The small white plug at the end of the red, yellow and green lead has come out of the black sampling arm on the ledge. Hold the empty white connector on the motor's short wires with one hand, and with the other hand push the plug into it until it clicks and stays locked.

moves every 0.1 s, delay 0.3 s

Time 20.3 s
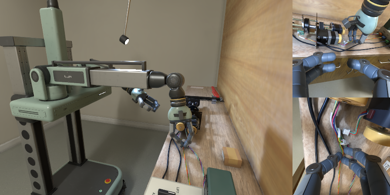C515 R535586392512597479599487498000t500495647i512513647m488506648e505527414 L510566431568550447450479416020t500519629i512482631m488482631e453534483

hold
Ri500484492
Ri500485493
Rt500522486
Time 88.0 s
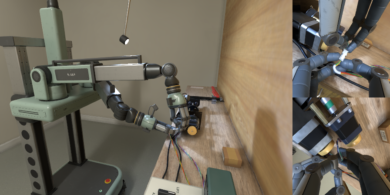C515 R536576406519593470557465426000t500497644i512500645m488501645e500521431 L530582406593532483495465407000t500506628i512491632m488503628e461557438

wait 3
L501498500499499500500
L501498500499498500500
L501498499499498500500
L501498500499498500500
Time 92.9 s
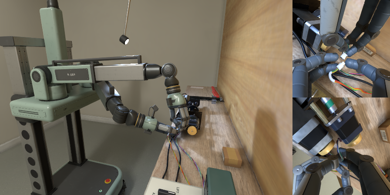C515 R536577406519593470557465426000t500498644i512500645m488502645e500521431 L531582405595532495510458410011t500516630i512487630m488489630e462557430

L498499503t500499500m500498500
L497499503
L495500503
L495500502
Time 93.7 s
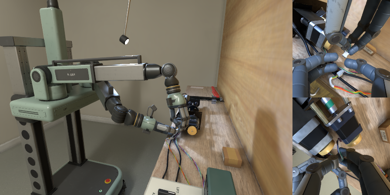C515 R536577406519593470557465426000t500498644i512501646m488502645e500521431 L530582406595532495510458410011t500514629i512487630m488486631e461557431

L496499502t500512500i500488500m500488500
L493499504t500518501i500483500m500483500
L489499507m500484500
L487499508499500501500t500509501i500491500
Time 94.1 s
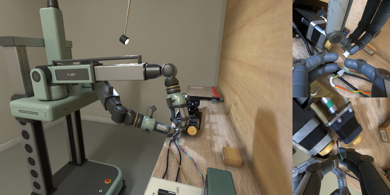C515 R536577406519593470557465426000t500498644i512501646m488502645e500521431 L530582407595532495510458410011t500514629i512486630m488487631e460557431

L488500506496499502500
L490502504492499504500
L493505501488499506500
L495506499485499507500t500500499
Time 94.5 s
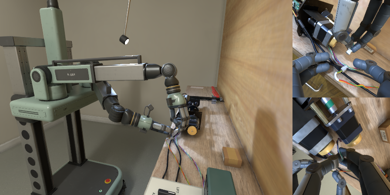C515 R536577406519593470557465426000t500498644i512501646m488502645e500521431 L526582409595532495510458410044t500532631i512470631m488470631e458557433

L497507498483498508500
L497507498482498508500
L497508498482498508500
L497508498482498508500
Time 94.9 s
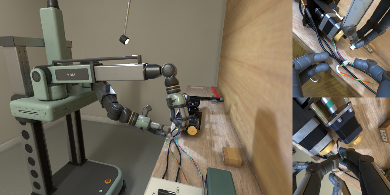C515 R536577406519593470557465426000t500498644i512501646m488502645e500521431 L523584409592538491514446417046t500532630i512469631m488469631e456556436

L497508498482498509500
L497508498482499508500
L498508498485499507500
L499508499488499506500
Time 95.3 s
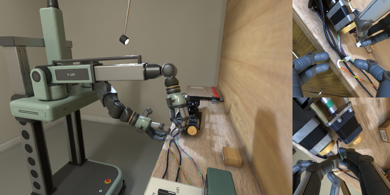C515 R536577406519593470557465426000t500498644i512501646m488502645e500521431 L522588408589544485523431432046t500532630i512469631m488469631e457555438

L501508499492499504500
L502508499
L502506499
L501504499
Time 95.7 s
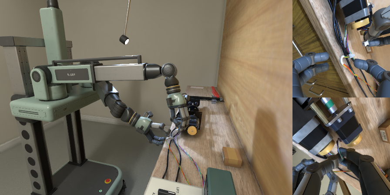C515 R536577406519593470557465426000t500498644i512501646m488502645e500521431 L522591407585548478530422445046t500532630i512469631m488469631e458556441

hold
hold
hold
L500499501
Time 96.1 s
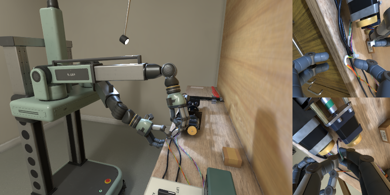C515 R536577406519593470557465426000t500498644i512501646m488502645e500521431 L522593406585548477531421447046t500532630i512469631m488469631e459558442

L500501501
L500504501
L500505501
L500505502
L499504502
L498503502
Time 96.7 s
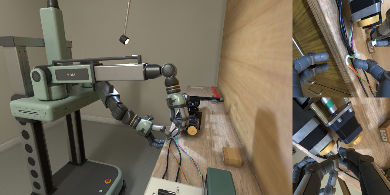C515 R536577406519593470557465426000t500498644i512501646m488502645e500521431 L522594406585548477531421447046t500532630i512469631m488469631e459559442

L497501502
L496500502
L495500502
L495500501
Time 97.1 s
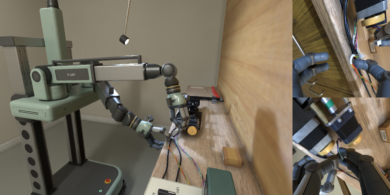C515 R536577406519593470557465426000t500498644i512501646m488502645e500521431 L522596407585548477531421447046t500532630i512469631m488469631e458560442

L495500501t500499499
L495500501t500498499
hold
hold
